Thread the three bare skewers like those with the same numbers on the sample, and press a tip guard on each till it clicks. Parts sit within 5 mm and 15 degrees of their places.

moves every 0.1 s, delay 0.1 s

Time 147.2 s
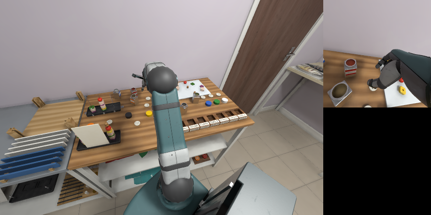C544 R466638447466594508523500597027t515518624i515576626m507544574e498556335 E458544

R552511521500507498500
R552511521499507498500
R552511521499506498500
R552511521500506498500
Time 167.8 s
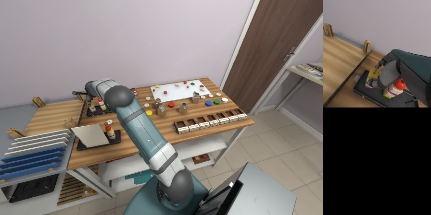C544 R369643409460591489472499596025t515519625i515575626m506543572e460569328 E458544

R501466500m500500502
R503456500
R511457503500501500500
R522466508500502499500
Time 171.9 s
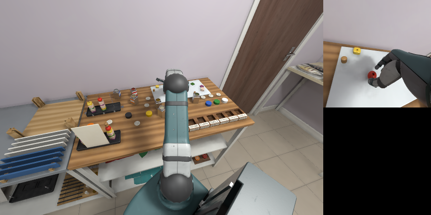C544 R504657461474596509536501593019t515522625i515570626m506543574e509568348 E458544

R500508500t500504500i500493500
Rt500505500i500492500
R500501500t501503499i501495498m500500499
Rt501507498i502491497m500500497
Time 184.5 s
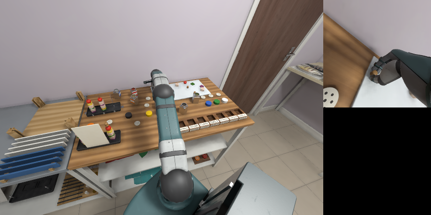C544 R478660471500600500486500599012t515531624i524559626m506559625e497587358 E458544

Rt500504499i500497499m500500499
Rt501509498i499495499m500499499
Rt500508498i499496499m500500499
R500499500t501507498m500498499
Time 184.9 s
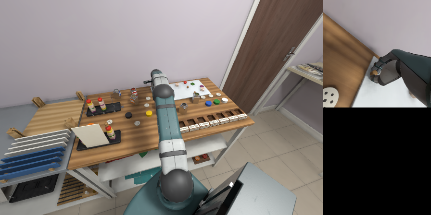C544 R478660471500600500486500599011t515532624i524558626m506559625e497587358 E458544

R500492500i499496499
R498483499
R491471495500499500500
R482463490500497500500i499495498
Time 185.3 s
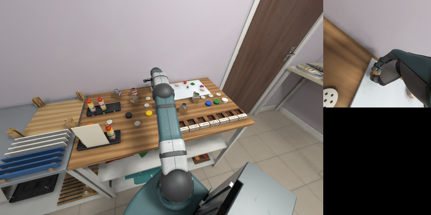C544 R477655471500600500486500599011t515533624i524558626m506559625e497585357 E458544

R471464484500496500500
R462470478500494500500
R456477475500493500500
R453481474499492500500
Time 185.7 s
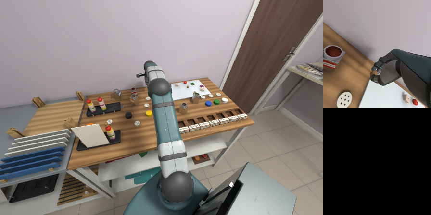C544 R464641463500600501478499598011t515533624i524558625m506559625e493576351 E458544

R452485474499492500500
R451488474500492500500
R451489473500492500500
R451490472500491500500
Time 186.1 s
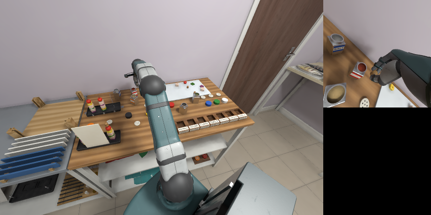C544 R441635451500600501465499594011t515533624i524558625m506559625e485567343 E458544

R450491472500491500500
R450491473499492500500
R450490473499492500500
R451490473500491500500
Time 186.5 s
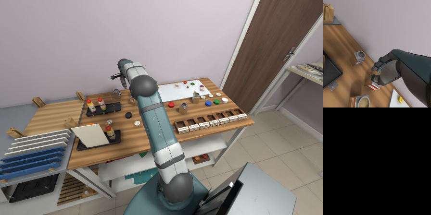C544 R424631441500600500455500589011t515533624i524558625m506559625e480565339 E458544

R451490472500491500500
R450491472500492500500
R450491472500492500500
R451491473500492500500
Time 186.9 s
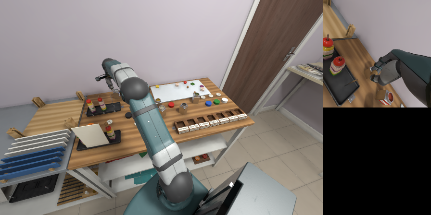C544 R400627428500600500442500582011t515533624i524558625m506559625e471566334 E458544

R454491474500492500500
R457493476500493500500
R462494478500494500500
R466496481500494500500
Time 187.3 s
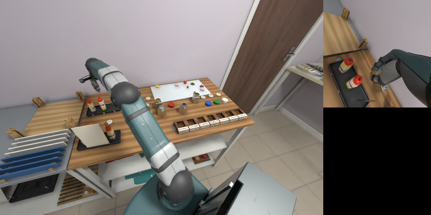C544 R384624419500600500435500576011t515533624i524558625m506559625e465568332 E458544

R472498484500495501500
R477501487500497501500
R485504491500498501500
R490506494500498500500
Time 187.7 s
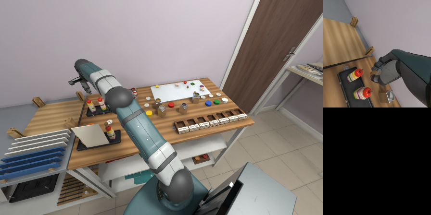C544 R373623412500600500430500571011t515533624i524558625m506559625e459573331 E458544

R495504497
hold
R500501500
hold
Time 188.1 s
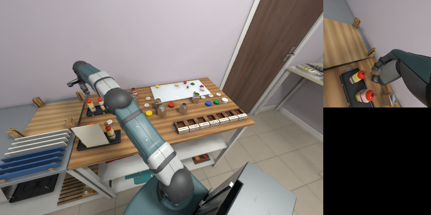C544 R372625411500600500429500571011t515533624i524558625m506559625e458574331 E458544

hold
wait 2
R496500497500499500500
R493500493
R492501492500498500500
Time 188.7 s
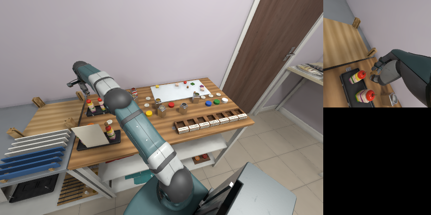C544 R370625410500600500429500570011t515533624i524558625m506559625e457574330 E458544

R493501493
R496503496
R498503499
R500503500
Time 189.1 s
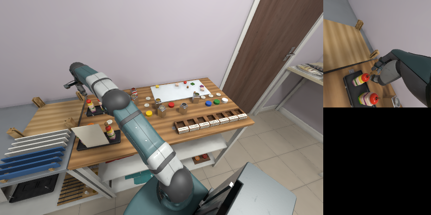C544 R368626408500600500427500569011t515533624i524558625m506559625e456574330 E458544

R500504500
R500505500
R500507500
R500506500
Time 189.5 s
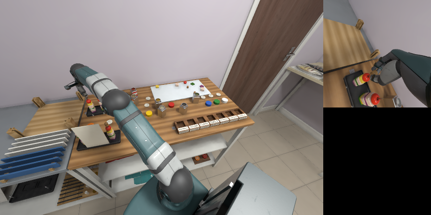C544 R368627408500600500428500569011t515533624i524558625m506559625e456575330 E458544

R500503500
hold
hold
Rt501505499i500496499
Rt500502500i500499500m500499500
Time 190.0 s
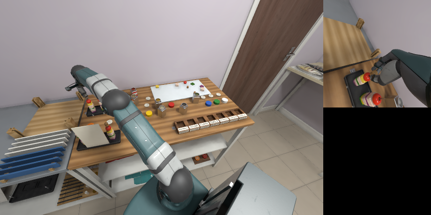C544 R368629408500600500428500569011t515533624i524558625m506559625e456575330 E458544

Rt500499500i500501500m500501500
Rt500497500i499503500m500503500
Rt500496500i500504500m500505500
Rm500504500
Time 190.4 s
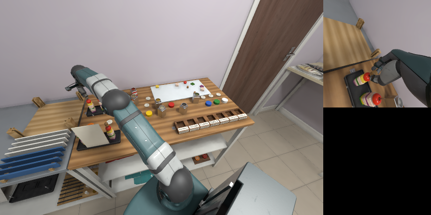C544 R368629408500600500428500569015t515530624i524560626m506561625e456575330 E458544

Rt500499500i500505500m500503500
Rm500502500
R500501500
hold
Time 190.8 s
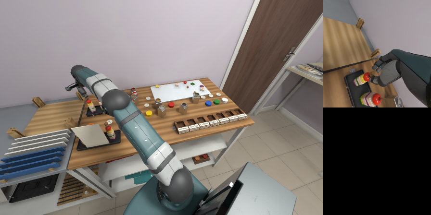C544 R368629408500600500428500569021t515528624i524564626m506564625e456575330 E458544

hold
R501495500
R501489500t500505500i500494500m500496500
R500487501
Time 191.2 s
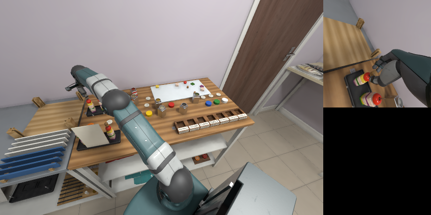C544 R368629408500600500428500569022t515529624i524565626m506565625e456574330 E458544

R499489501t500505500i500494499m500496500
R499494501t500504500i500493499m500495500
Rt500504500
R500500500t500504500i500496500m500495500
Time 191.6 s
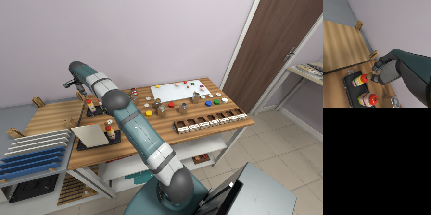C544 R368624408500600500428500569010t515534624i524558625m506560625e456575330 E458544

R500501500t500504500i500496500m500495500
Rt500504500i500496500m500495500
R500501500t500504500i500496500m500495500
Rt500504500
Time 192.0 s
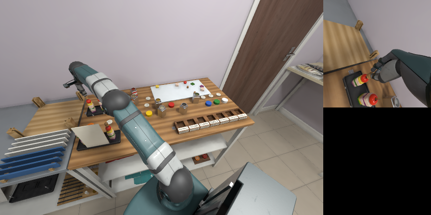C544 R368624408500600500428500569000t515539624i524552625m506553625e456575330 E458544

R500501500t500503499
Rt501507498i499496499m500497499
R500501500t501510497i498495499m499495498
R500502500t500504499i499498499m500498499
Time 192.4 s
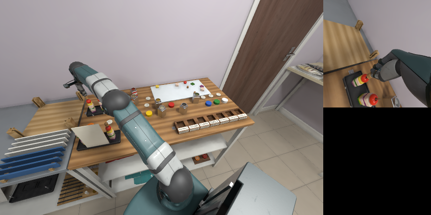C544 R368625408500600500428500569000t515542624i524550625m507551625e456575330 E458544

R500504500m500498499
R499507501
R499511502t501506498i500499499m500497499
R498517503t501508498i500498499
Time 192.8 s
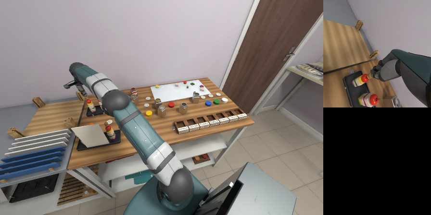C544 R367626409499600500428499569000t515541625i523548625m507550625e455575331 E458544

R496521504
R495527505t501508498i500501500
R495532506t501507498m500501500
R495533506i500502501m500502501
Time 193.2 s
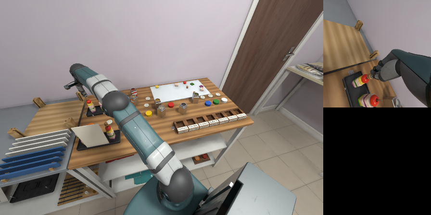C543 R366626410499600501428498569000t514539625i523547624m506547624e453577332 E458544

Rm500501501
Rt501510498i500501500
Rm500501500
R496532506t501509497
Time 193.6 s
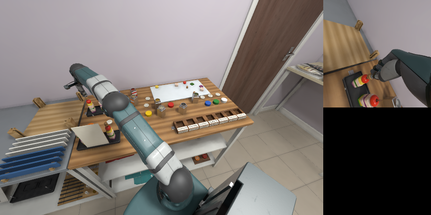C543 R366626410499600501428499569000t514538625i523548625m506547624e453578333 E458544

R497525504t501508498m500501501
R499517503
R500508501t501505498i501502500m500503501
R501501500t501501499i501505500m500506501
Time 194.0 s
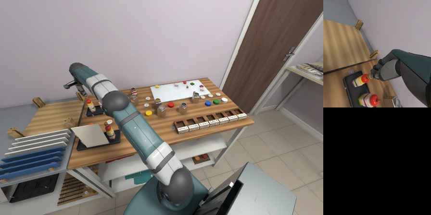C544 R367626409500600500428500569000t514540625i523549625m506548624e454577332 E458544

R501498500t501492499i500510500m500514501
R500496500t501495499i501507500m500508501
Rt500489500i500511501m500512501
Rm500506500
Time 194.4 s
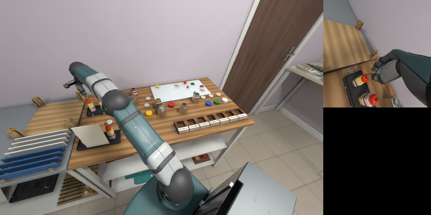C544 R368625408500600500428500569008t515535624i524558625m506559625e456575330 E458544

hold
hold
hold
R501501500
R501506499
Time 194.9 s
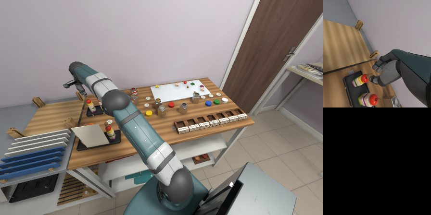C544 R368625408500600500428500569021t515529624i524564626m506565625e456575330 E458544

R502511499
R501513499
R500511500
R500507500
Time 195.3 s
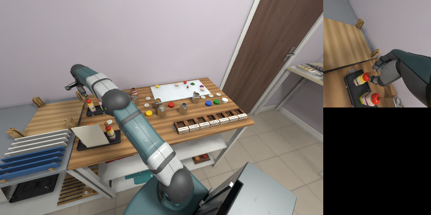C544 R368628408500600500428500569021t515529624i524564626m506565625e456574330 E458544

R500503500
hold
Rt500505500i500493499m500496500
hold
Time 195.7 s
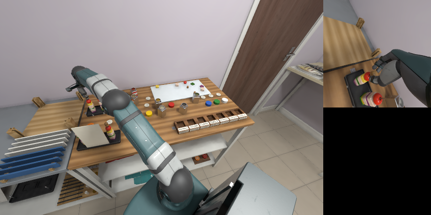C544 R368630408500600500428500569021t515529624i524564626m506565625e456575330 E458544

Rt500505500i500494500m500496500
Rt500505500i500495500m500496500
Rt500499500i500501500m500496500
Rt500501499i500498499m501500500
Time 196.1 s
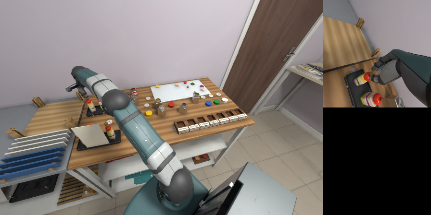C544 R368630408500600500428500569012t515533625i524558626m506561625e456575330 E458544

Rt501506498i499496499m500499499
Rt501509498i499495499m500499499
Rt501507499
R500498500
R500497500m500498499
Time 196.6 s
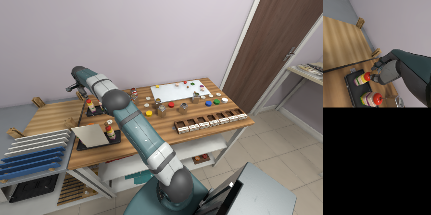C544 R368630408500600500428500569010t515533624i524558626m506560625e456575330 E458544

R500495500
R500494500t501507498i499495498
Rt501508497
hold
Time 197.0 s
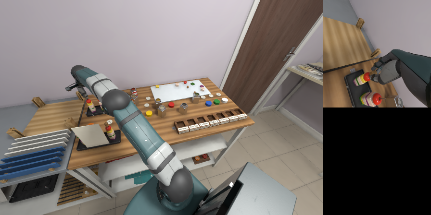C544 R368629408500600500428500569011t515533625i524558626m506560625e456574330 E458544

hold
Rm500498499
Rt500506498i499496499
Rt500502500i500499500m500499500
Rt500499500i500501500m500501500
Rt500497500i500503500m500504500
Rt500495500i500505500m500506500
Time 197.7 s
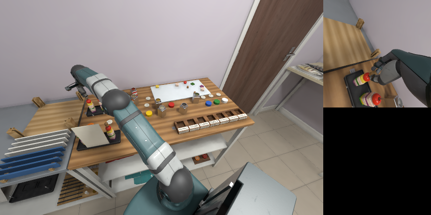C544 R368628408500600500428500569012t515532625i525559626m507560625e456574330 E458544

Rt500491500i500511499m500508500
Rt500494500i499509499
Rt500497500i499506500
hold
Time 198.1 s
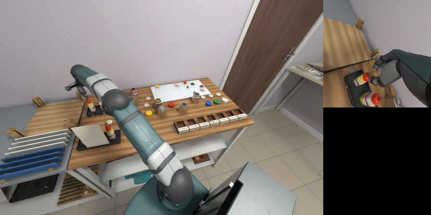C544 R368628408500600500428500569028t515525624i524568625m507568625e456574330 E458544

hold
R501499500i500499500
R501492500
R504484501
R515481504500502500500
